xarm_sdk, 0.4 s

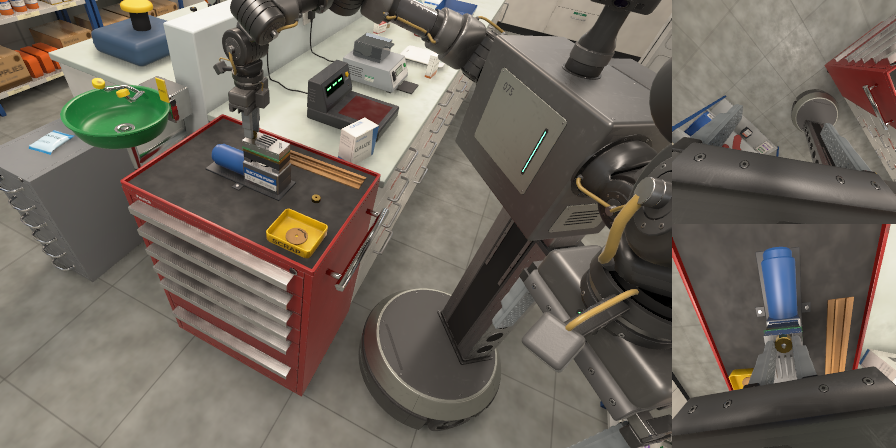R 647 -272 1047, 0 0 -100, -51 -86 0, 23. L 421 478 1255, 0 0 -100, 0 -100 0, 110. Camera 664 564 1576, -22 -66 -72, -97 21 10
right.set_servo_cartesian([647.4, -271.8, 1047.1, 179.9, 0.0, -30.9])
right.set_gripper_position(179)
left.set_servo_cartesian([421.0, 478.1, 1255.4, 180.0, 0.1, 0.1])
left.set_gripper_position(850)

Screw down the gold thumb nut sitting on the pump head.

right.set_servo_cartesian([647.3, -272.6, 1047.9, 179.9, 0.1, -83.8])
right.set_gripper_position(1)
left.set_servo_cartesian([420.3, 477.9, 1255.6, 180.0, 0.0, 0.0])
